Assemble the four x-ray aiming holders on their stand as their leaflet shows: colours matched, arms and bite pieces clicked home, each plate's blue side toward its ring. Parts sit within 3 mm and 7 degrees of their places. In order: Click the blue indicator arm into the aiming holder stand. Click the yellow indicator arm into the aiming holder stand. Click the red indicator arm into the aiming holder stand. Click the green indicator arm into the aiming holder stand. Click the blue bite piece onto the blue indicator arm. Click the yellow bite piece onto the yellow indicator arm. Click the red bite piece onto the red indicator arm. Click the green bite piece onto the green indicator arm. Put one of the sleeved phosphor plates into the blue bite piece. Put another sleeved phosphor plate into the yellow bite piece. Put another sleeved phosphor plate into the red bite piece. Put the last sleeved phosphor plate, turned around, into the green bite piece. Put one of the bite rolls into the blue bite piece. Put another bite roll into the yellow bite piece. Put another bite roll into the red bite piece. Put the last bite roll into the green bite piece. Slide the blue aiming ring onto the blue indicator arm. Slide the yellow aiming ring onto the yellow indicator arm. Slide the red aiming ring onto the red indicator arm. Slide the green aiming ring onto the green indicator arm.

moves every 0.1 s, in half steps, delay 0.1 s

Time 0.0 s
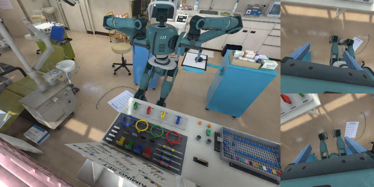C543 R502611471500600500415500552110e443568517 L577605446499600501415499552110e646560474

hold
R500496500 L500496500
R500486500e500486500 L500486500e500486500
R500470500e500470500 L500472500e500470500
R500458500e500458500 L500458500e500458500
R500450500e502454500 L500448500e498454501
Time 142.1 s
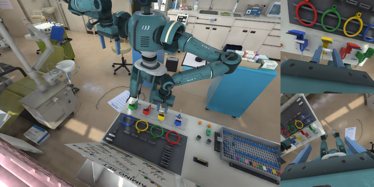C543 R461579425500600500422500562110e408535478 L534654378501600501408500540034e605578390

L506522501
L502512500
L502506500
hold
hold
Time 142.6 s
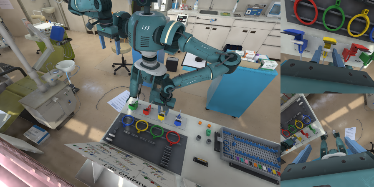C543 R461579424500600500422500562110e408535478 L536658378501600500408500540034e606579391

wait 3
L499508498
L499514498500498500500
L498516500
L498514500500500500512
L500508500
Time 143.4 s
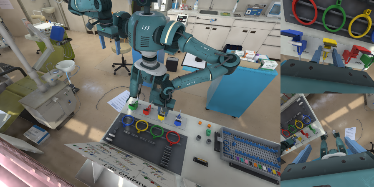C543 R461579424500600500422500562110e408535478 L535661378501600501408500539034e605580390

hold
hold
hold
hold
L500486500
L498470500
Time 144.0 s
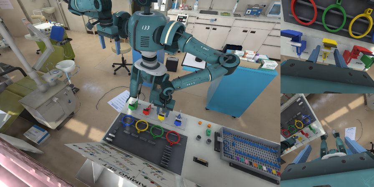C543 R461579424500600500422500562110e408535478 L536661378501600501408500539046e605580390

L491450496
L479438493500500500503
L462438486
L443448479e457508464
L423464470e438520453
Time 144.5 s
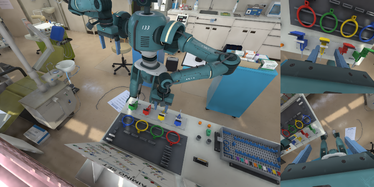C543 R461579425500600500422500562110e408535478 L530647376501600500408500539049e604579389

L406478464e417524446
L398494462e404532449
L395504459500502500500e398530456
L394516461e393530465
L394524461e395526474
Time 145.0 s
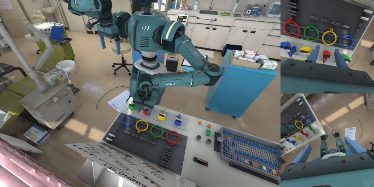C543 R461579424500600500422500562110e408535478 L504644366501600501408501540049e581585376

L396530461e395522482
L396536461e395520490
L401544460
L405550461
L412556465
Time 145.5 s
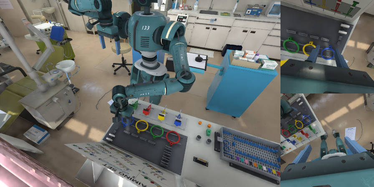C543 R461579424500600500422500562110e408535478 L476653356501600501408501540049e552591372

L423558470
L446552478
L469544486
L484532490
L491520494
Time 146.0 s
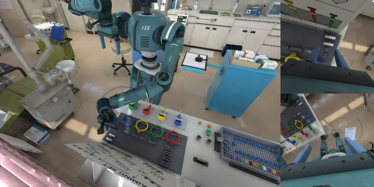C543 R461579424500600500422500562110e408535478 L460666351501600501408500540049e529597378

L495510497
L498506500
hold
L500502500
hold
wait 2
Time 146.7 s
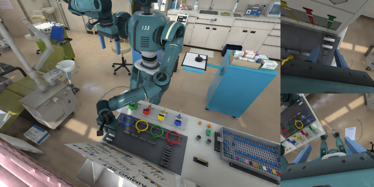C543 R461579424500600500422500562110e408535478 L459668350501600500408500540049e527598379

L500508500
L500516498
L500524500
L500526500
L500524500
L500518500
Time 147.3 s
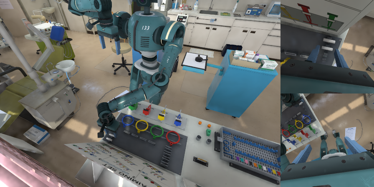C543 R461579424500600500422500562110e408535478 L459673350500600501408500540049e526600381

L500510500
hold
hold
L500500498500500500460
L500500498500500500460
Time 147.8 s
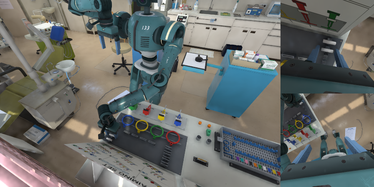C543 R461579424500600500422500562110e408535478 L459675350500600501408500540049e525601382

L500500500500500500460
L500500500500500500462
L500500500
hold
hold
hold
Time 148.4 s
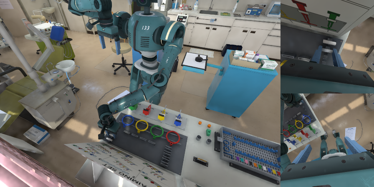C543 R461579424500600500422500562110e408535478 L459676350500600501408500540034e525601382

L500486500
L503468503
L514448510e535474476
L526434519
L544426532
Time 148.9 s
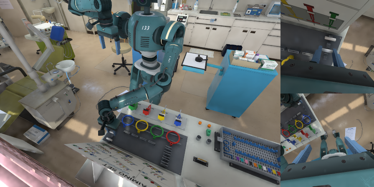C543 R461579424500600500422500562110e408535478 L461667352500600500408500540034e528598379

L559426544
L572430551
L578440557
L583452562
L587460565e593478501
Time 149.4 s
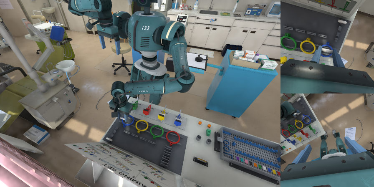C543 R461579424500600500422500562110e408535478 L479649364500600500408500540034e551592373

L591470566e593478507
L591482566e592480513
L587500563
L580514559
L568532550
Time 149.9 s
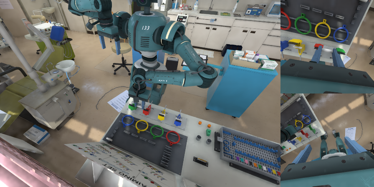C543 R461579424500600500422500562110e408535478 L503645380500600500408500540034e575587375

L550546537
L531550522
L517546513
L509534506
L503522503
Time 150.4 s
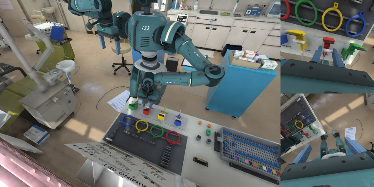C543 R461579424500600500422500562110e408535478 L513656388501600501408501540034e586589379

L502510500
L500506500
hold
hold
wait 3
L500506500500498502500
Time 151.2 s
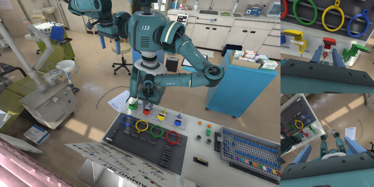C543 R461579424500600500422500562110e408535478 L513658388501600501408501540034e586590380

L500512500500496502500
L500516500
L500514500500498500512
L500510502
hold
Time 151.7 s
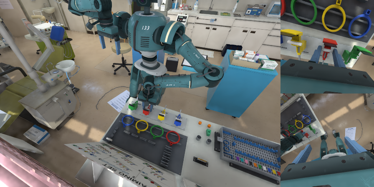C543 R461579424500600500422500562110e408535478 L513661388500600500407500538042e586591380

L500500500
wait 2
L500486500
L498468500500500500503
L493450494
L485438488
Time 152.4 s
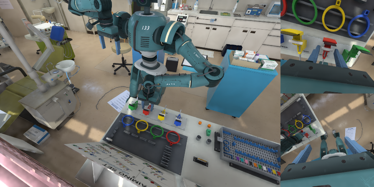C543 R461579424500600500422500562110e408535478 L513658388500600500407500538046e586590380

L471444476
L455456464
L439474449500502500500e440498477
L424492440e426502475
L416510433
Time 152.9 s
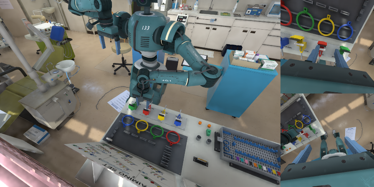C543 R461579424500600500422500562110e408535478 L503646380500600500408500538049e578588376

L412522430
L413532428500502500500
L414540431
L416546431
L418548432
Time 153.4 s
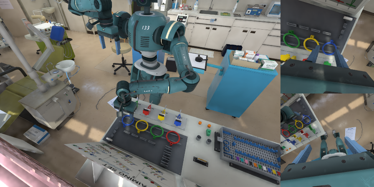C543 R461579424500600500422500562110e408535478 L480652362501600502408500539049e554592373

L424552435
L430552443
L445544455
L461534467
L477524478
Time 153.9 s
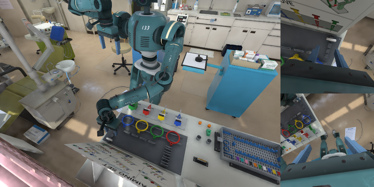C543 R461579424500600500422500562110e408535478 L460664347500600502408499539049e527596379

L487516486498502500500
L494508492
L497504497
hold
hold
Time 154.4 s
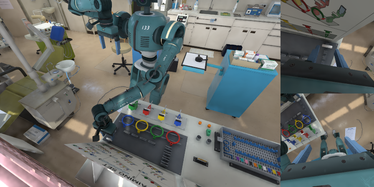C543 R461579424500600500422500562110e408535478 L456668344500600501408500540049e518597383

L500502500
hold
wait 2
L500508500
L500516500
L500524500500500502500
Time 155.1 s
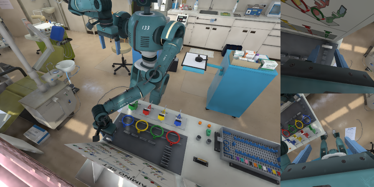C543 R461579424500600500422500562110e408535478 L456669344500600501408500540049e518597383

L500526500
L500524500
L500518500
L500510500
hold
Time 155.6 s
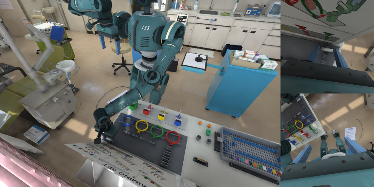C543 R461579424500600500422500562110e408535478 L456675344499600501408499540049e516599385

hold
L500500500498500500460
L500500498500500500460
L500500498500500500460
L500500500500500500462
